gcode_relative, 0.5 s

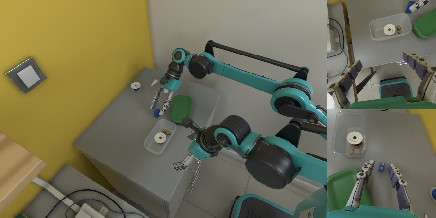R 825 -144 57, 17 61 -77, 96 -27 0, 44. L 619 32 116, 49 -1 -87, -1 -100 0, 116. Camera 510 305 720, 34 -53 -78, -87 -48 -5

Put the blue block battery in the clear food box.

T1 G91 G1 X0.5 Y2.0 Z-5.4 A-0.2 B-0.4 C0.0 S7.4
